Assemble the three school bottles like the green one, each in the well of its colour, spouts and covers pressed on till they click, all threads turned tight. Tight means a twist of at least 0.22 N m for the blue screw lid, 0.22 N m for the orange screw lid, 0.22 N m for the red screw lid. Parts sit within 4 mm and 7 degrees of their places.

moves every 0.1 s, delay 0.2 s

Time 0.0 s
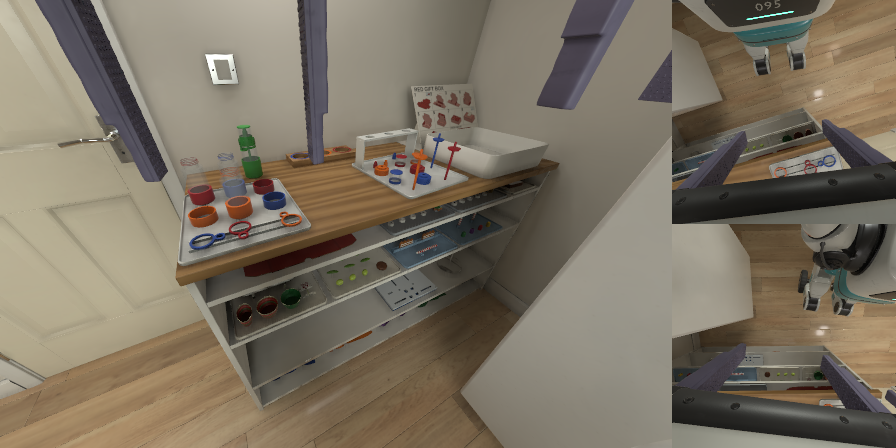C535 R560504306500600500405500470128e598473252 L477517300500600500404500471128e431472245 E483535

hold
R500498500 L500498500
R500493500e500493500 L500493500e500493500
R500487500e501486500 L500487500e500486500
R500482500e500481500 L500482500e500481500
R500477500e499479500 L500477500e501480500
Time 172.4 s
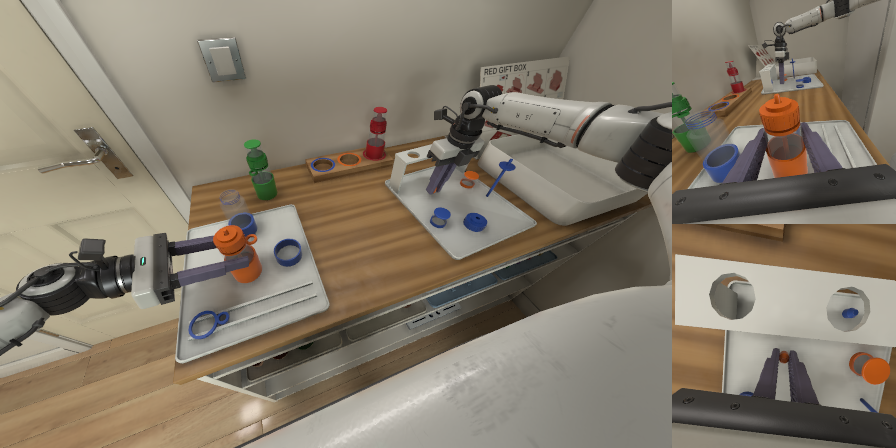C549 R575612384497599510593499537016e602533310 L450596320585527546547500412056e372560219 E480549

R447479466499494500500
R445479468498494500500
R444478470498493501500e485489512
R444479471499493501500
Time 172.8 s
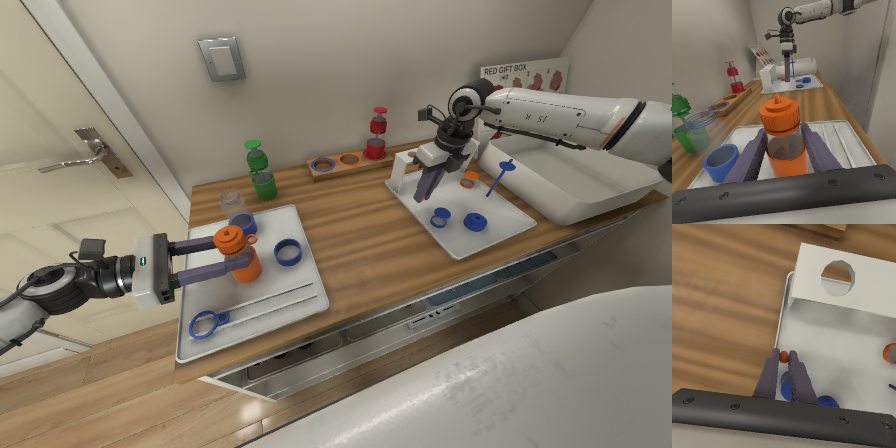C549 R553602366496599509589499545016e608530306 L450596320585527546547500412056e372560219 E480549

R444480473500494500500
R443480473500494500500
R443480473499493501500
R444480474499493501500e464486517
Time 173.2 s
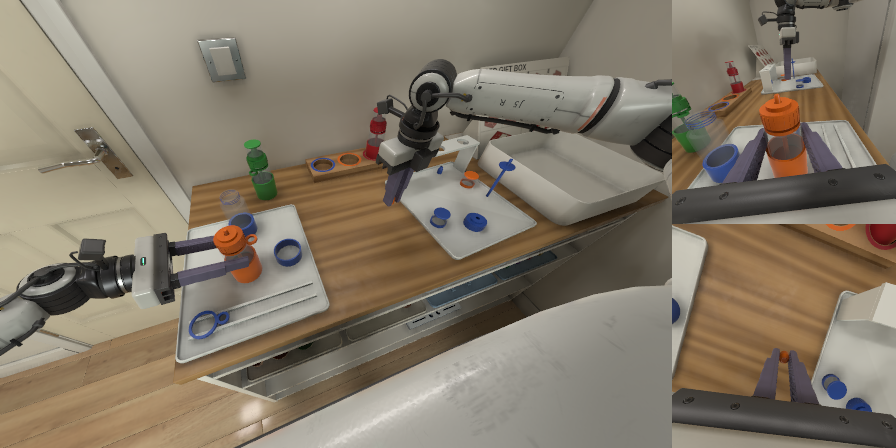C549 R528593353495599509584499554016e598525313 L450596320585527546547500412056e372560219 E480549

R443480474500494500500
R443481474500494500500
R443482475499494501500
R443482476499494501500
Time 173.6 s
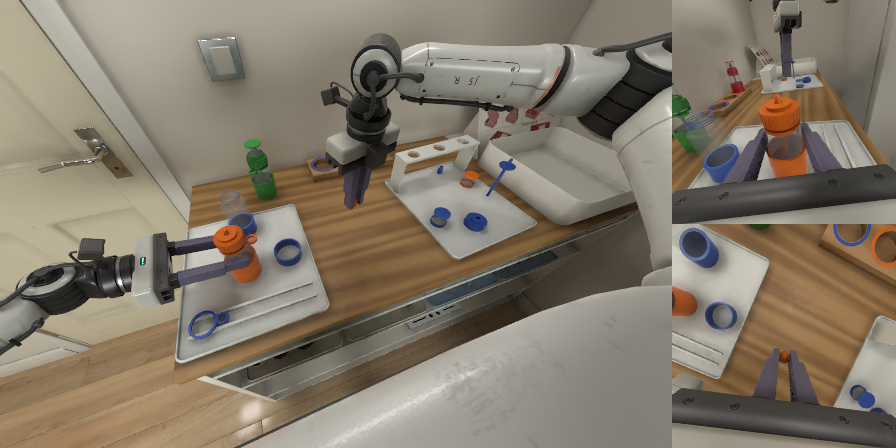C549 R505585343495600508579499561016e585520318 L450596320585527546547500412056e372560219 E480549

R442482475500493501500
R441483475500493501500e446486500
R441485475500494500500
R442487476500494500500
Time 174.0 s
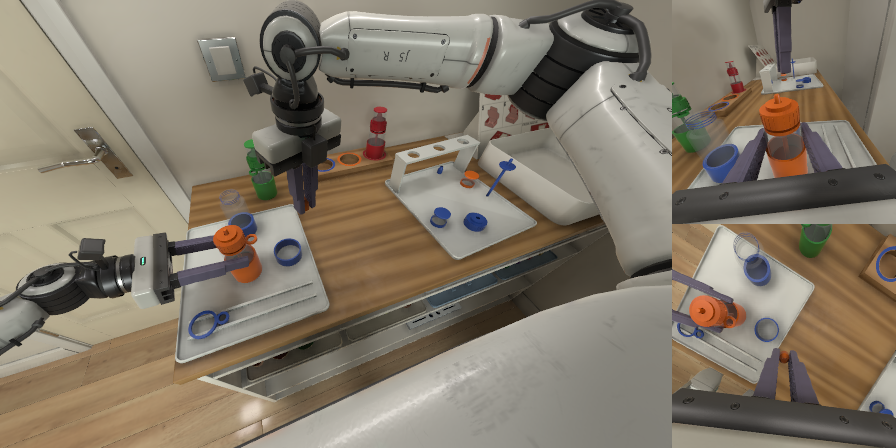C549 R476576330493600506572500570016e556514322 L450596320585527546547500412056e372560219 E480549

R445491477500494501500
R451496480501495502500
R465504486501496501500
R480511492500497501500
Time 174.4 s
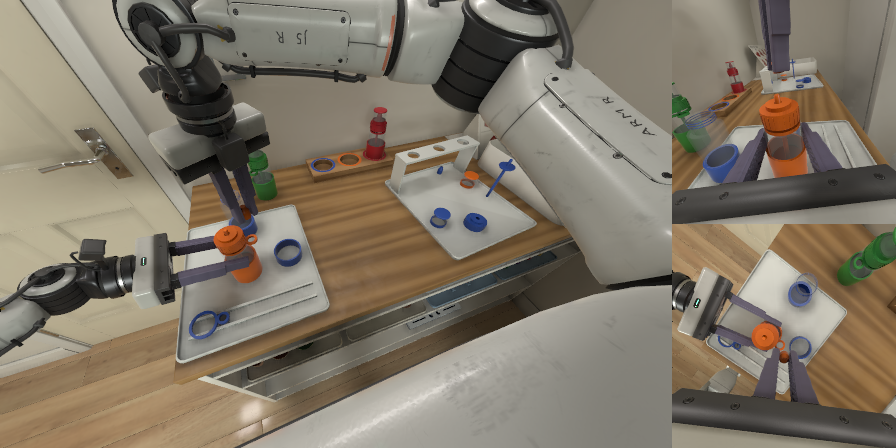C549 R454572321493600505566500575016e536511319 L450596320585527546547500412056e372560219 E480549

R492509497
hold
R500500500
hold
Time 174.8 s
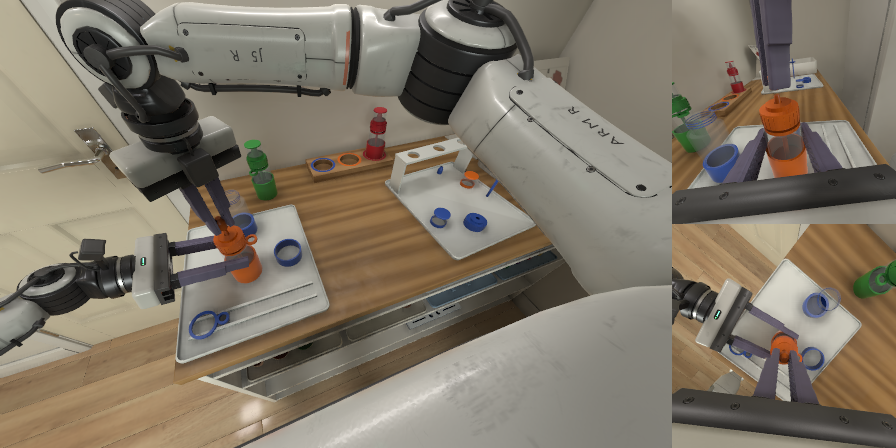C549 R447575318492600506563501577016e527513316 L450596320585527546547500412056e372560219 E480549

hold
R500502500
R500505500
R500505500
R500504500
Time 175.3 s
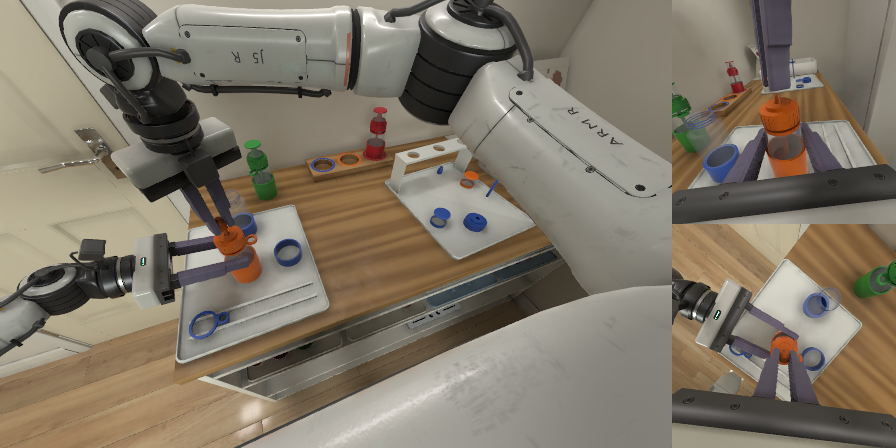C549 R446576318492600506563501577016e527513316 L450596320585527546547500412056e372560219 E480549

R500504500
R500505500
R500505500
R500506499
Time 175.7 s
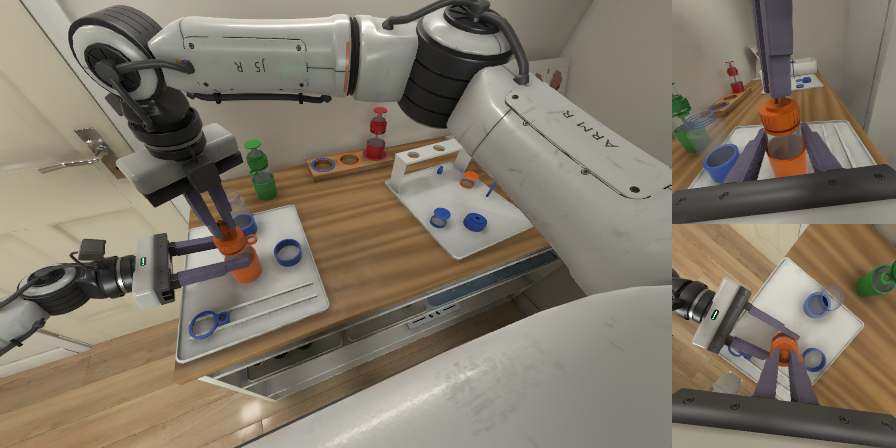C549 R446578318492600506564501577016e527514316 L450596320585527546547500412056e372560219 E480549

hold
hold
hold
R500500500500500500511
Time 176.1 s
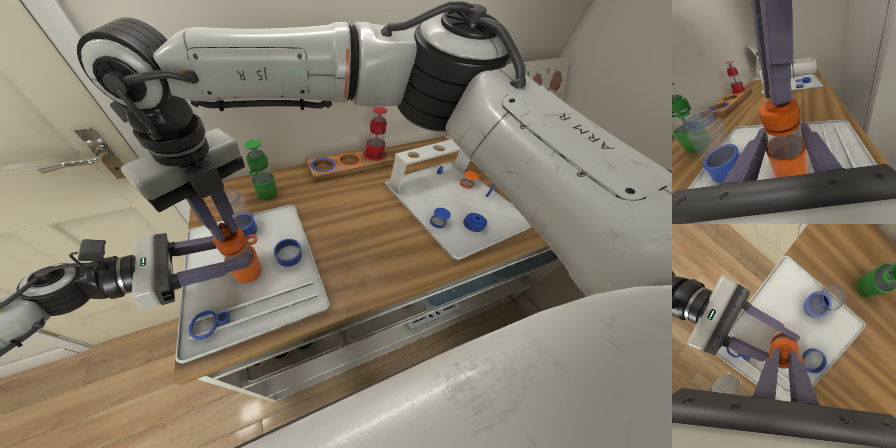C549 R446580318492600506564501577016e527515316 L450596320585527546547500412056e372560219 E480549

hold
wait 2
R500496500
R500488500
R500484500499500498500
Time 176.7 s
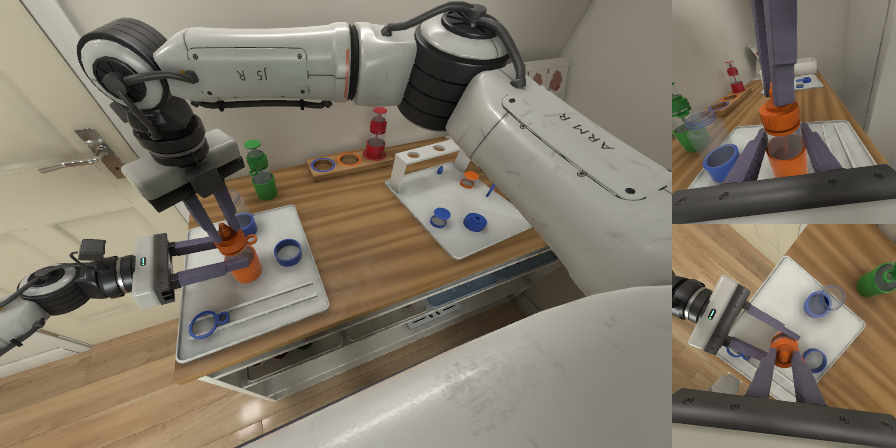C549 R446580318492600506564500577027e527515316 L450596320585527546547500412056e372560219 E480549

R500485500497500496500
R499488500496500495500
R500492500496500495500
R500496500498500497500
